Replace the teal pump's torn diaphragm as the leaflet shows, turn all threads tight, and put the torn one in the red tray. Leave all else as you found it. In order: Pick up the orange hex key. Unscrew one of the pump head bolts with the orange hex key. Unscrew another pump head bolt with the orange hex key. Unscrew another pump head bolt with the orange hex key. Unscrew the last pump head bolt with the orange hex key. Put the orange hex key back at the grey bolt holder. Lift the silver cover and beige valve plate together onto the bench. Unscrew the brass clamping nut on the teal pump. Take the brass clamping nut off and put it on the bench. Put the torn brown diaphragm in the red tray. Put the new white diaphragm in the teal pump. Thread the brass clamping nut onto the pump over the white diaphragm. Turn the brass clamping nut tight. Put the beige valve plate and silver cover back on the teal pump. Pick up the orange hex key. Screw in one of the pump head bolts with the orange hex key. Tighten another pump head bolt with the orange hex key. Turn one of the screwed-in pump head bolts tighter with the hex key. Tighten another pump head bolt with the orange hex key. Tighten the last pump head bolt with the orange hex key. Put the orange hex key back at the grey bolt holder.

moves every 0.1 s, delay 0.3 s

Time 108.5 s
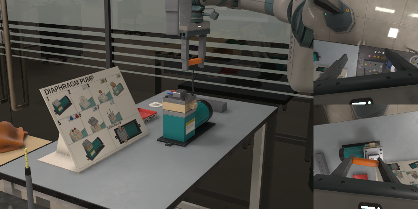C516 R535584659500600501415500447079e585520727 L513523477500600500476500403128e580466426

R501499501500575500500
R502499500500574500500
R502499500500574500500e499497499
R502499500500574500500
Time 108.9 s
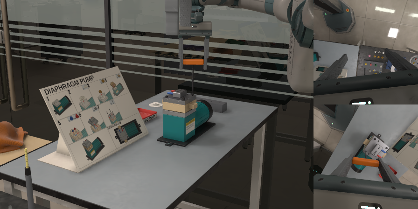C516 R535584659500600500403500526079e585519727 L513523478500600500476500403128e580466426

R501499500500575500500
R501500500500575500500e500496500
R501499500500575500500
R501499500500575500500
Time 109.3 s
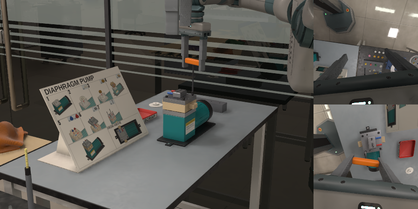C516 R535584659500600500453500588079e585518727 L513523477500600500476500403128e580466426

R502499500500574500500e499496499
R502500500500574500500
R502499501500574500500
R501499500500575500500e499496499
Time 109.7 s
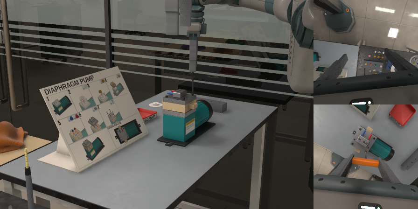C516 R535584659500600500533500594079e586517727 L513523478500600500476500403128e580466426

R501499500500571500500
R501501500500552500500
R501503500500530500500
R501504500
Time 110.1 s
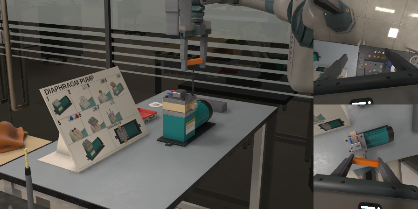C516 R535584659500600500591500541079e586516727 L513523478500600500476500403128e580466426

R501504500
hold
R501501500
hold
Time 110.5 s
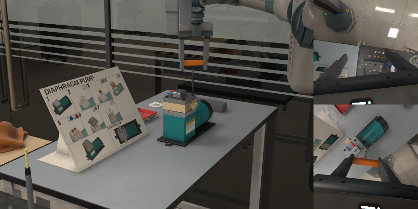C516 R535585659500600500599500516079e586516727 L513523478500600500476500403128e580466426

hold
R501500500500477500500
R501500500500454500500e499502500
R501500500500435500500
R501500500500428500500e499502500
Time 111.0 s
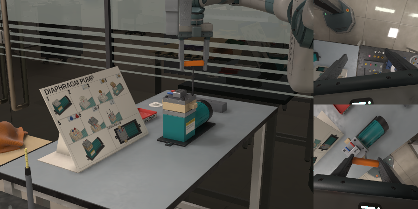C516 R535585659500600500598500519079e586517727 L513523477500600500476500403128e580466426

R501500500500426501500
R501500500500425501500
R501500500500425500500e500502501
R501500500500425500500
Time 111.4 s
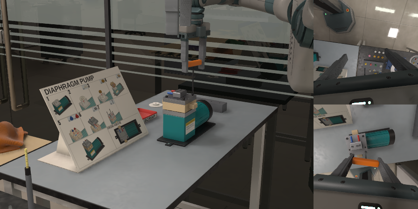C516 R535585659500600500559499581079e585517727 L513523477500600500476500403128e580466426

R501500500500425500500
R501500500500425500500e500501500
R501500500500425500500
R501500500500425500500
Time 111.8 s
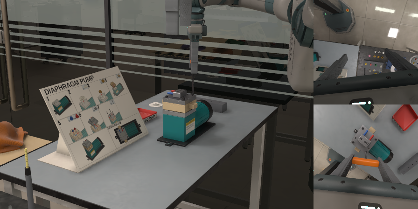C516 R535585659500600501481499598079e585518727 L513523477500600500476500403128e580466426

R501500500500425500500
R501500500500425500500e500502500
R501500500500425500500
R501500500500425500500
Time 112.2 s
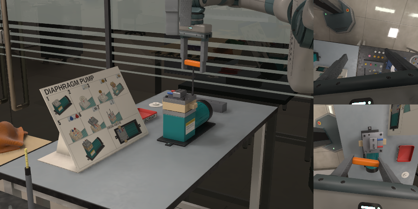C516 R535585659500600501415499552079e585519727 L513523477500600500476500403128e580466426

R501500500500425500500
R501500500500425500500e499504500
R501500500500425500500
R501500500500425500500e500500500
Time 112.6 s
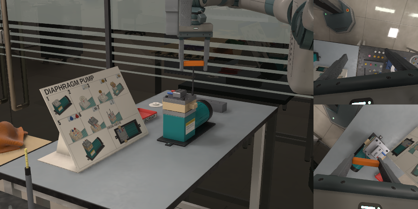C516 R535585659500600501404500473079e585520727 L513523478500600500476500403128e580467426

R501500500500425500500
R501500501500425500500
R501500501500425500500e500502500
R501500501500425500500
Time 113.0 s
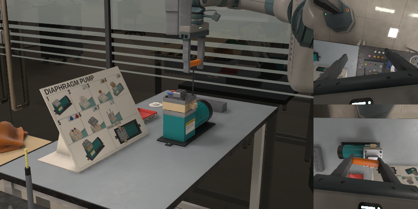C516 R535585659500600500455500411079e585520727 L513523477500600500476500403128e580466426

R501500501500425500500
R501499500500429500500
R501494500500448500500
R500487499e497492498
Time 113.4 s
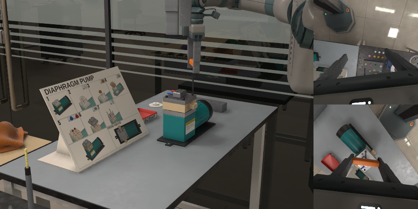C516 R535585659500600500535500406079e585521728 L513523477500600500476500403128e580466426

R493477492500495501500
R485471483500509500500
R474473474500517500500
R465480471500519500500
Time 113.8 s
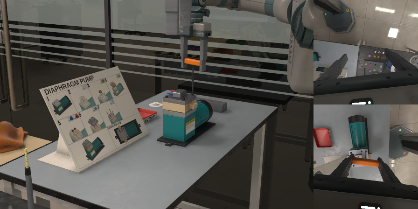C516 R534582659500600500572500430079e585520727 L513523478500600500476500403128e580466426

R458495478500520500500
R455509490500520500500
R456522503500520501500
R460527511500519501500
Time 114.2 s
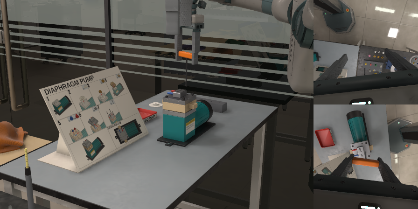C516 R524575651500600500557500418079e572516720 L513523477500600500476500403128e580466426

R473522512500514501500e492509495
R485513508e495505497
hold
hold
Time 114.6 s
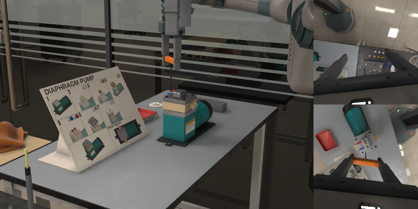C516 R511583652501600500539499408079e566520716 L513523477500600500476500403128e580466426

hold
hold
R501499501500522501500
R501499501500543500500
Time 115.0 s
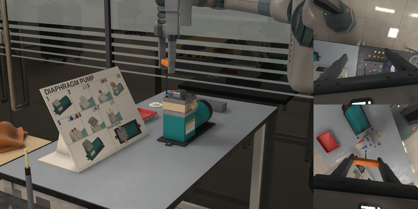C516 R510584653500600500536500407079e566520716 L513523477500600500476500403128e580466426

R502499500500561500500e499498499
R502499500500568500500
R501499500500570500500
R501499500500571500500e500497500
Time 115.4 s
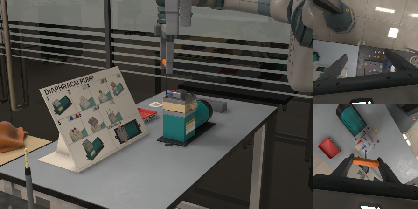C516 R510584653500600500502500400079e566520716 L513523477500600500476500403128e580466426

R501499501500571500500
R501499501500571500500
R501499501500571500500e500497500
R501499500500571501500
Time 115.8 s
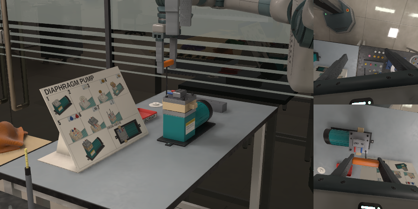C516 R510584653500600500431500427079e566519716 L513523477500600500476500403128e580466426

R501499500500571501500
R501499500500571501500e500497500
R501499501499571500500
R501499501499571500500e501494500
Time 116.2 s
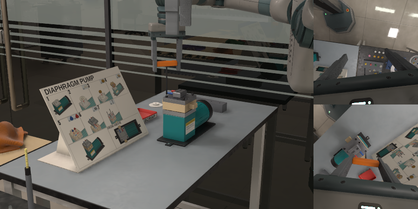C516 R509584653500600501400500497079e566518716 L513523477500600500476500403128e580466426

R502499501499571500500
R502499501500571500500
R502498500500571500500
R502499500500571500500
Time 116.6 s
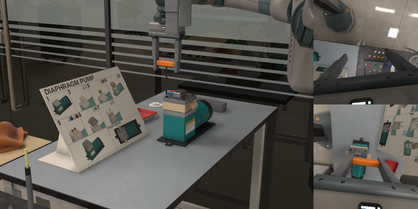C516 R509584653500600500427500568079e566516716 L513523477500600500476500403128e580466426

R501499500500571500500e499496499
R501500500500571500500
R501499500500571500500
R502499500500571500500e499496499
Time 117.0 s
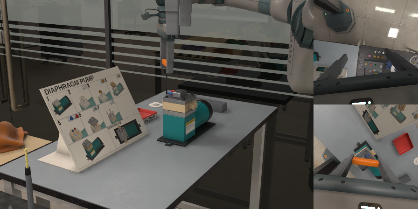C516 R510584653500600500496500600079e566516716 L513523477500600500476500403128e580466426

R502499501500571500500
R502499501500571500500
R501499501500571500500e499494498
R501499500500568500500
